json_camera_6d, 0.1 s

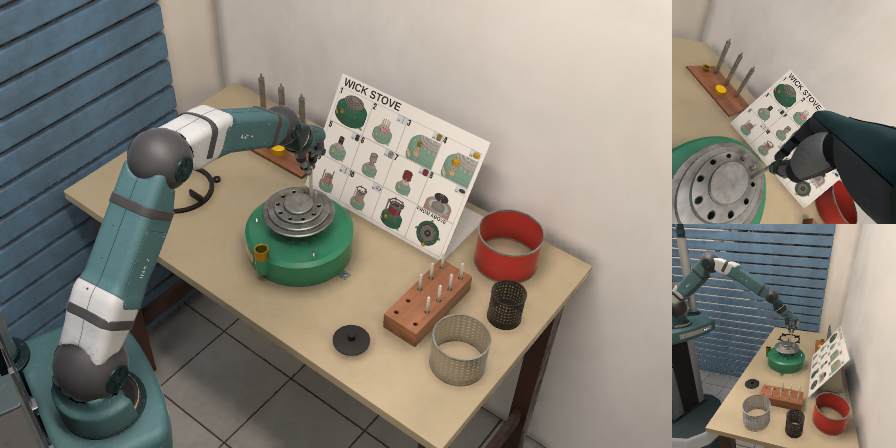R -55 -124 1805, 3 68 73, 50 -64 58, 0, tips 16 38 125, 17 56 126, 6 43 68. Base. Camera 1427, 0 -71 -70
{"arm": {"position": [-0.055, -0.124, 1.805], "rotation": [-0.866, -0.346, 0.361, 0.499, -0.645, 0.579], "gripper": 0.000, "thumb": [0.016, 0.038, 0.125], "index": [0.017, 0.056, 0.126], "middle": [0.006, 0.043, 0.068]}, "base": [0.000, 0.000, 0.000]}

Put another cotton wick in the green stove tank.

{"arm": {"position": [-0.088, -0.147, 1.827], "rotation": [-0.894, -0.312, 0.320, 0.446, -0.671, 0.592], "gripper": 0.000, "thumb": [0.016, 0.043, 0.124], "index": [0.017, 0.050, 0.124], "middle": [0.006, 0.043, 0.068]}, "base": [0.000, 0.000, 0.000]}
